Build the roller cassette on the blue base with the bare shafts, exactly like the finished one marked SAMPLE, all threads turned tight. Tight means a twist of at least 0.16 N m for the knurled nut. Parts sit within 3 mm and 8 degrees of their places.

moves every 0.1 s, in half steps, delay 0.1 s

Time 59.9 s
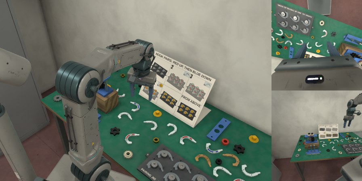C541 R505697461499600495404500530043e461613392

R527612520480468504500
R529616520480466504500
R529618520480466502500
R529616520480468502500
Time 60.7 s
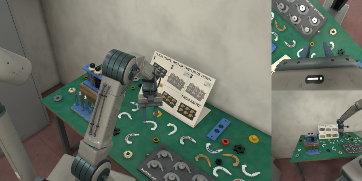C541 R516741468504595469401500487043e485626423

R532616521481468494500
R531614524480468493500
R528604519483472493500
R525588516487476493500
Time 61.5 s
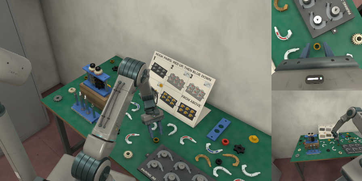C541 R525776474521587455410500457043e494653452

hold
hold
hold
R497520499
R497542499
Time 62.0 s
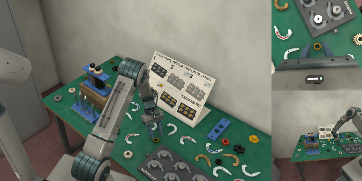C541 R525776475522586455410500456043e494653453

R498552501500502500500
R501542502
R500524500
hold
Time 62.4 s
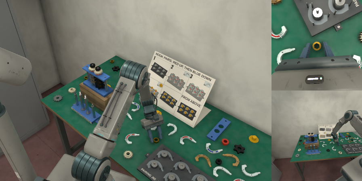C541 R525785475522586455410500457043e495659457

hold
R500498500503500501460
R500500500502500499460
R500500500500500500463
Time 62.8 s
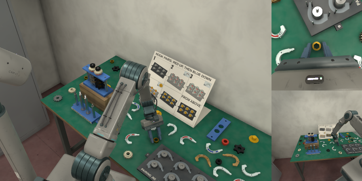C541 R525786475522587456410500457029e496660457

hold
hold
hold
R500478500
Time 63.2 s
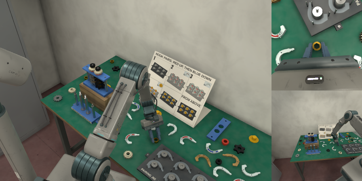C541 R524786475522587455410500457029e496660457

R496454502500496500500
R476428511500484500500
R449420523500470500500
R418430542500454500500
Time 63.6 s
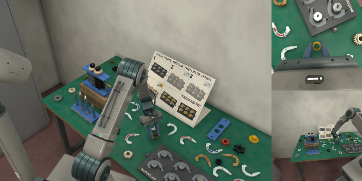C541 R522776476524587457413500451029e493654454

R401446552500442500500
R392460557499434498500e431466495
R390460558499434498500e434470493
R389460559500434500500
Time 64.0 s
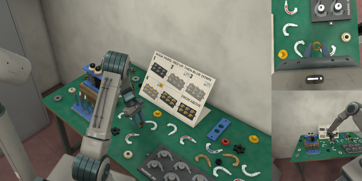C541 R502765487540587470440500420029e479644452

R388460561500434500500
R387462560500434500500
R387462560500436500500
R387460560500436500500
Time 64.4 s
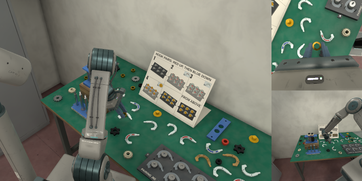C541 R480757499549586490481500402029e467639450

R385460561500434500500
R385460561500434500500
R382462560501434502500
R382460560503434501500
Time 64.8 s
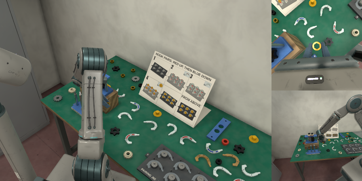C541 R457749511549586513526500403029e458637448

R382460560503436501500
R391464555500440500500
R407474546500448500500
R435492531500464500500
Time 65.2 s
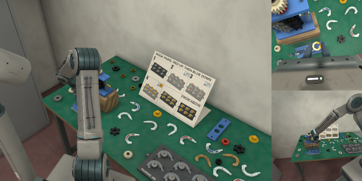C541 R432742524537587533567500426029e452637448

R461506517501478502500
R484510509
hold
hold
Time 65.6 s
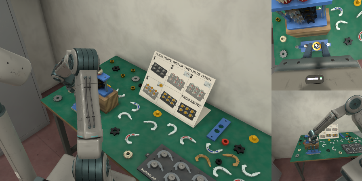C541 R427743526533587537574500433029e451638449

hold
R502512504
R502526508499500498500
R502538508
R502540504
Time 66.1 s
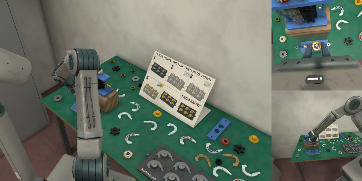C541 R427745527534587537574500432029e450640451

R502538499e499520519
R501540497
R500554500
R500572500
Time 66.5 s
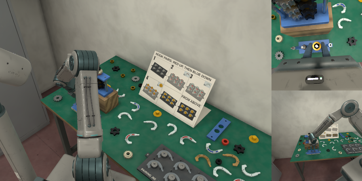C541 R427753527534587537574500433029e450644455

R502584499
R502586499
R502578499
R502568499
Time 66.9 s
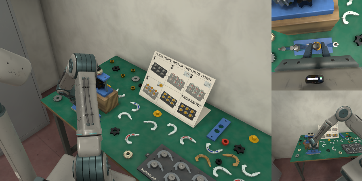C541 R427770527534587537574500433029e445654462

R502550499
R502534499
R500516500
hold
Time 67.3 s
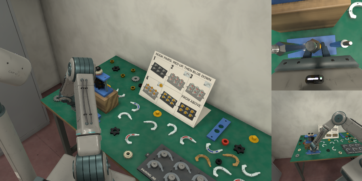C541 R427780527534587537574500433029e443659465

hold
R502500499500500500510
R502500499500500500507
hold
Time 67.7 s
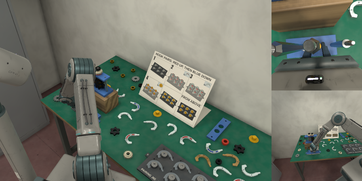C541 R427780527534587537574500433039e443659465

hold
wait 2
R500476500
R500452500
R500420500
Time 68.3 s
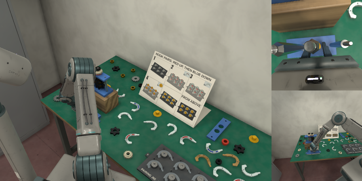C541 R427776527534587537574500433036e444656464

R500402500e528444464
R500388500
R502386499
R504386498500502500500
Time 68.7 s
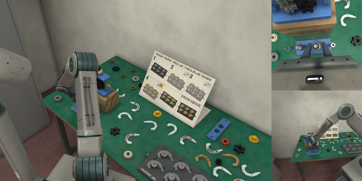C541 R428758527534587537574500433036e448648458

R510394492498506501500
R534428470496524502500
R559474445496542505500
R572528431494552506500
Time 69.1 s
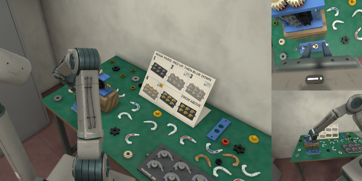C541 R433740521537588530563500423036e453636447

R573564430495554507512
R573586430495554507500
R572588431497552506500
R571586429498552508500
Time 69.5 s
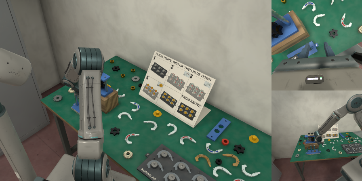C541 R446753509541590515535500406048e455636448

R567586431498550508500
R560580440498546508500
R550570450498538505500e523526526
R532552467500526504500e519524522
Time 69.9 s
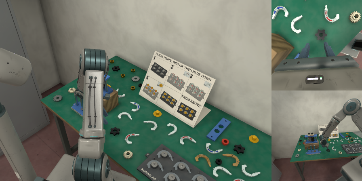C541 R459769496539592501503500400048e459641452

R517538481501514502500
R506520494
R501508497
hold
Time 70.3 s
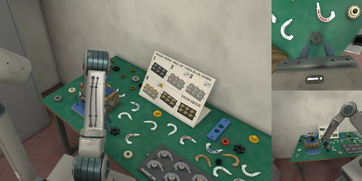C541 R462776493537593498494500400048e461645456

hold
hold
R501514502
R501528502498500501500
R501540502
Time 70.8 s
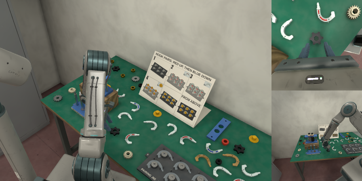C541 R462777493538593498494500400048e461645456

R501542502
R500536500
R502526499
R500514500
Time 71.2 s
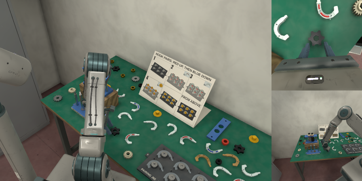C541 R462785493537593497494499400048e459652461

hold
hold
R499500498500498500460
R499500498500498500460
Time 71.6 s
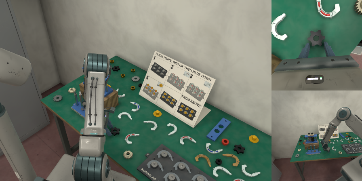C541 R462786493537593497494500400048e459652462

R500500500500500500461
hold
hold
hold
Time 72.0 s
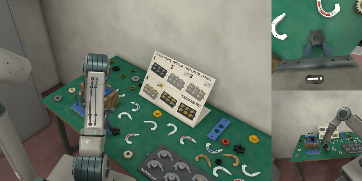C541 R462787493537593497494500400034e459652462

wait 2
R500476500
R495450503500496500500
R477416517500486500500
R458398532500478500500
R443386545500470500500
